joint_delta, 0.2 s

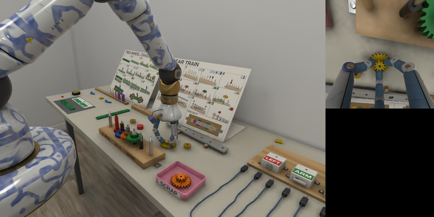R joints 19 45 14 100 -16 38 -65, 532 -72 24, -1 0 -100, 35 94 0, 23, tips 0 -19 146, 18 10 147, -17 8 146. Torso joints 536. Base. Camera 65 -557 415, 62 69 -37, 74 -67 1

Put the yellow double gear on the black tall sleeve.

R503477504503509519504485t500507497i489493495m510497496 B500500500
